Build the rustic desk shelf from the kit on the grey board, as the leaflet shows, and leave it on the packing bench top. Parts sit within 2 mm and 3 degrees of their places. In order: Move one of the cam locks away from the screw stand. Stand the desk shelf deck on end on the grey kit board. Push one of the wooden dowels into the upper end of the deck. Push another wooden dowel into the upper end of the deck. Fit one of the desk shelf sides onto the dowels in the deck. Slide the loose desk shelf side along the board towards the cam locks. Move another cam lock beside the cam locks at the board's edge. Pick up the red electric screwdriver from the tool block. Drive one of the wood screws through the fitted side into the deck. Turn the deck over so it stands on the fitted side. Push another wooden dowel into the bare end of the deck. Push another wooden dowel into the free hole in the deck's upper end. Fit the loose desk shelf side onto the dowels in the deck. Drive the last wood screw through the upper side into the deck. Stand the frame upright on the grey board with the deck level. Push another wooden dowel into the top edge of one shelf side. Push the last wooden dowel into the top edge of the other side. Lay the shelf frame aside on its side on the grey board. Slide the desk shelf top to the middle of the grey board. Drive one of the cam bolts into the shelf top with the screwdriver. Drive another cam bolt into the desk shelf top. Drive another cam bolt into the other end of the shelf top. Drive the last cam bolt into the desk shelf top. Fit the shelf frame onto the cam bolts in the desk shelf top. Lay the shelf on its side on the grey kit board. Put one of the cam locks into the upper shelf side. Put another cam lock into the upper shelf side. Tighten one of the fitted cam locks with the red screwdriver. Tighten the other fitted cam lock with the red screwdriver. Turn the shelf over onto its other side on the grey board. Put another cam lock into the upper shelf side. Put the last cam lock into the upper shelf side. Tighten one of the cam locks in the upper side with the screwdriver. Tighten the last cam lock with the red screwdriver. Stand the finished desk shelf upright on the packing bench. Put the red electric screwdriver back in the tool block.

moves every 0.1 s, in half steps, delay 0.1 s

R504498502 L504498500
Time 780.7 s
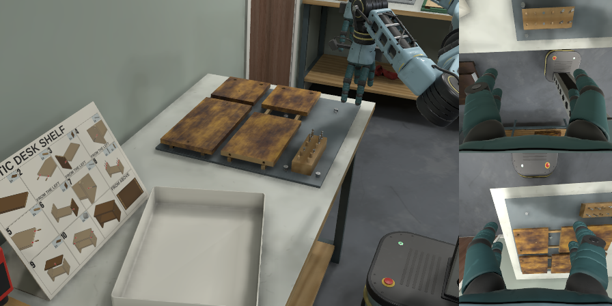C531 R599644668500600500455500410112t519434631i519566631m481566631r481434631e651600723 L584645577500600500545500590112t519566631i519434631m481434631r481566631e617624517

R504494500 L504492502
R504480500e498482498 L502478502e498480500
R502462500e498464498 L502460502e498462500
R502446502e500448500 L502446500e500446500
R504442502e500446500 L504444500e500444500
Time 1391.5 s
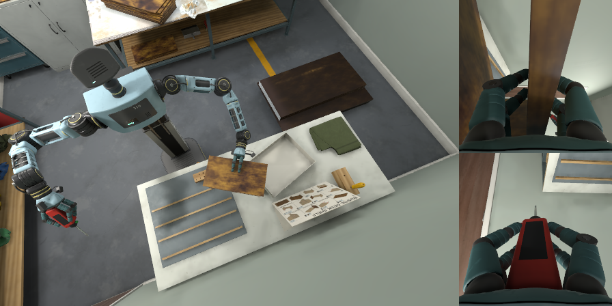C570 R315705250529567432592500539035t519473629i519524629m481525630r481476630e248695341 L501753313478501402500400499009t518511629i519486630m481483631r481508630e484713426

B501511489
B501511489
B501510490
B501509490
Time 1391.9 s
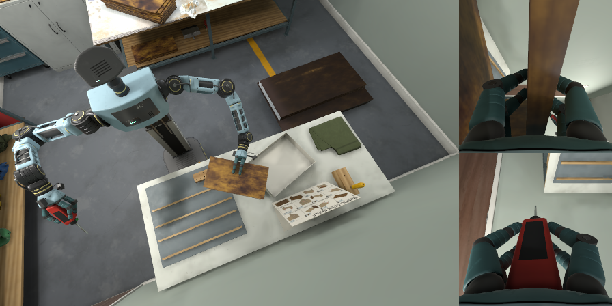C570 R314705253527567431593500536035t519473629i519524629m481525630r481476630e250695346 L503753310475501403500400499009t518511629i519486630m481483631r481508630e488713424

B501509491
B501508492
B501507493
B501506494
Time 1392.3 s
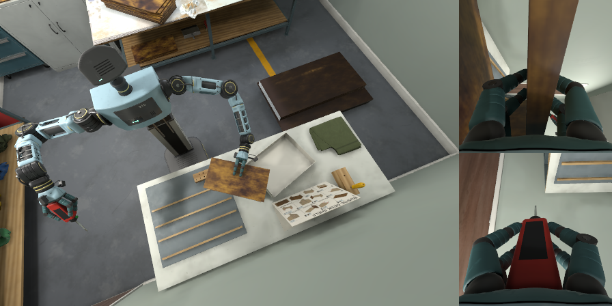C570 R314705256525567430594500534035t519473629i519524629m481525630r481476630e252695350 L503753308473501404500400499009t518511629i519486630m481483631r481508630e492713422

B501505495
B500504496
B500503496
hold
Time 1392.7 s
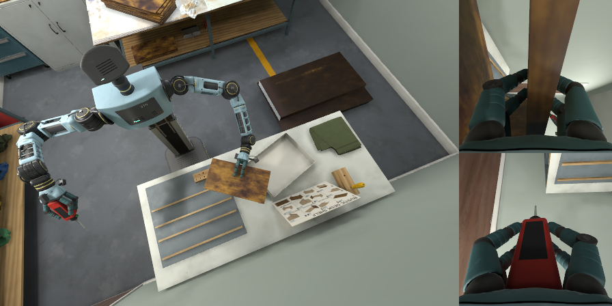C570 R314705257524567430595500532035t519473629i519524629m481525630r481476630e253695352 L504753306471501404500400499009t518511630i519486630m481483631r481508630e494713421

hold
B500501500
hold
B500501499
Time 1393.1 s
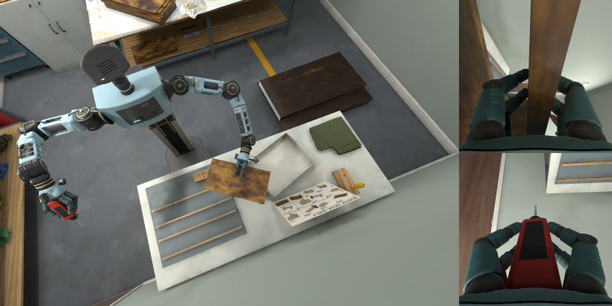C570 R313705257524567430595500532035t519473629i519524629m481525630r481476630e253695352 L504753306471501404500400499009t518511629i519486630m481483631r481508630e494713421

B500501499
B500502498
B500502498
R494496506 B500502497
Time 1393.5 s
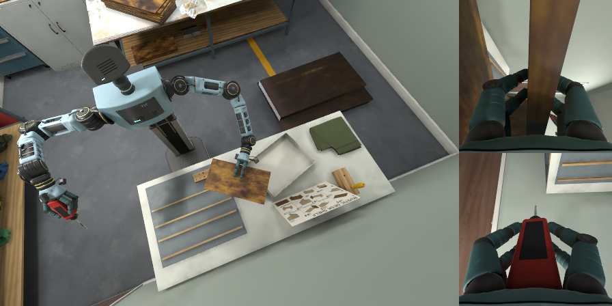C570 R313705258523567430595500532035t519473629i519524629m481525630r481476630e254695353 L504753306471501404500400499009t518511629i519486630m481483631r481508630e495713420

B501503497
B501503497
B500504497
B500504496
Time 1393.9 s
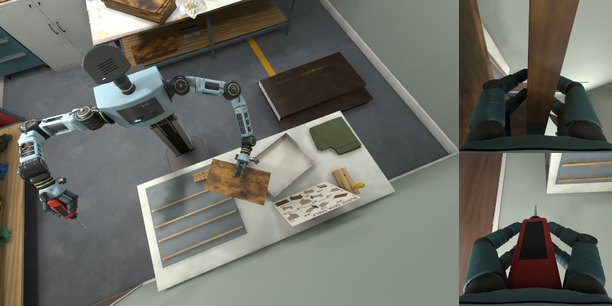C570 R313705259523567429595500531035t519473629i519524629m481525630r481476630e254694354 L504753305470501405500400499009t518511629i519486630m481483631r481508630e496713420

B500504496
B501504495
B500504495
B501505495
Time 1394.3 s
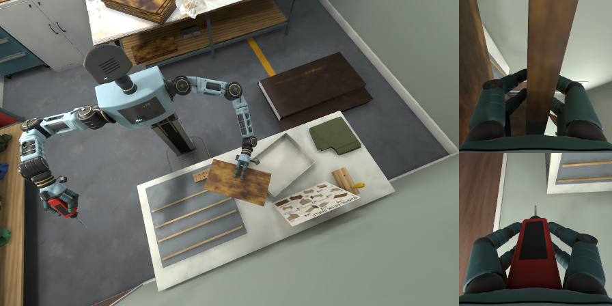C570 R313705260522567429595500530035t519473629i519524629m481525630r481476630e255695357 L505753304469501405500400499009t518511630i519486630m481483631r481508630e498713419

B500505495
B501505495
B500505495
B501506495
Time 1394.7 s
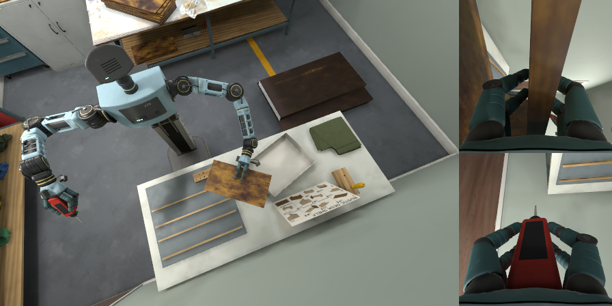C570 R313705261521567429596500528035t519473629i519524629m481525630r481476630e257695359 L505753303467501406500400499009t518511629i519486630m481483631r481508630e500713417

B500506494
B501506494
B501506494
B501506494
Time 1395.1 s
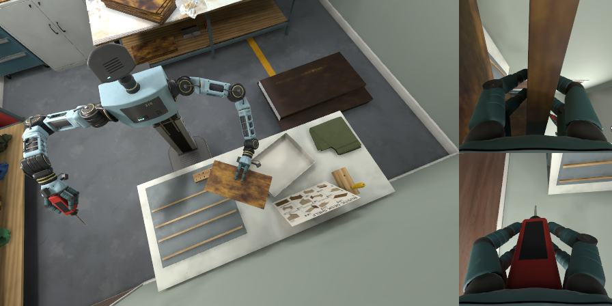C570 R312705263520567429596500527035t519473629i519524629m481525630r481476630e258695361 L506753301466501406500400499009t518511629i519486630m481483631r481508630e502713416

B500505494
B500505494
B501506494
B501506494
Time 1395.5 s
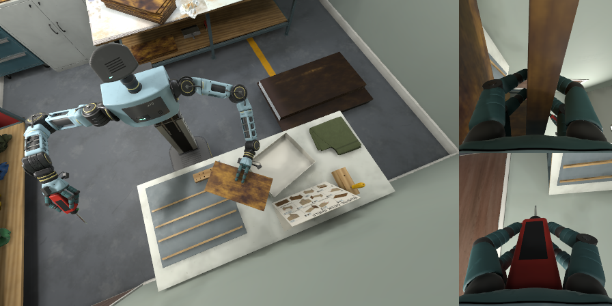C570 R312705265519567428597500525035t519473629i519524629m481525630r481476630e259695364 L506753299464501407500400499009t518511629i519486630m481483631r481508630e505713414

B500506494
B500505494
B501505495
B501505495
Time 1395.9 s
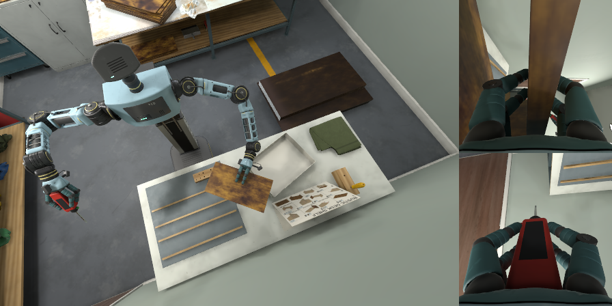C570 R312705266517567428597500524035t519473629i519524629m481525630r481476630e261695366 L506753298463501407500400499009t518511629i519486630m481483631r481508630e507713413

Ri501455470m501456473r501544472 B500505495
Ri501455470m501456473r501544472 B500505495
Ri501455470m501456473r501544472 B501505496
Ri501455470m501456473r501544472 B501504496
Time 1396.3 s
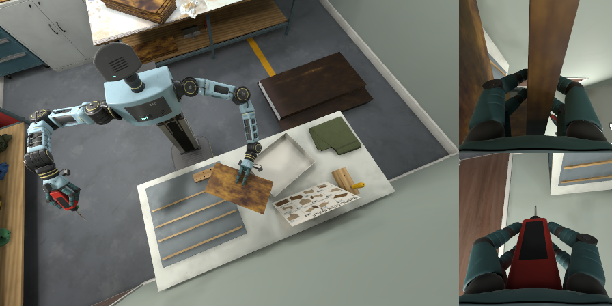C570 R312705268516567428598500522035t519473629i519524629m481525630r481476630e262695368 L507753297461501408500400499009t518511629i519486630m481483631r481508630e509713411

Ri501455470m501456473r501544472 B500504496
Ri501455470m501456473r501544472 B500503496
Ri501455470m501456473r501544472 B500503496
Ri501455470m501456473r501544472 B500503497
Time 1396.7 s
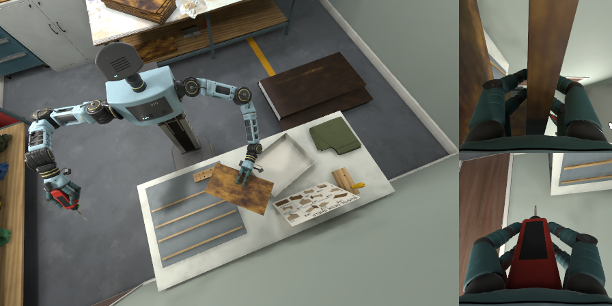C570 R312705269516567428598500521035t519473629i519524629m481525630r481476630e263695370 L507753295460501408500400499009t518511630i519486630m481483631r481508630e510713410

Ri501455470m501456473r501544472 B500503497
Ri501455470m501456473r501544472 B500502498
Ri501455470m501456473r501544472 B501502498
Ri501455470m501456473r501544472
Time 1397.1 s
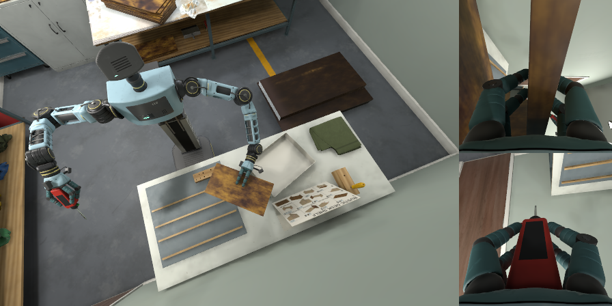C570 R312705270515567427598500520035t519473629i519524629m481525630r481476630e264695371 L507753295460501409500400499009t518511629i519486630m481483631r481508630e511713410

Ri501455470m501456473r501544472
Ri501455470m501456473r501544472 B500501499
Ri501455470m501456473r501544472
Ri501455470m501456473r501544472 B500508492
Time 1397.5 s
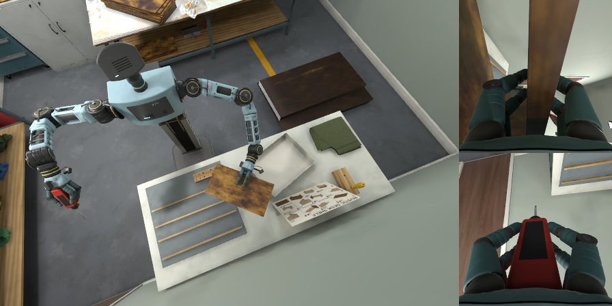C570 R312705270515567427598500520035t519473629i519524629m481525630r481476630e264695371 L507753294459501409500400499009t518511629i519486630m481483631r481508630e512713409

Ri501455470m501456473r501544472 B502521479
Ri501455470m501456473r501544472 B504536463
Ri501455470m501456473r501544472 B506545453
Ri501455470m501456473r501544472 B507548451
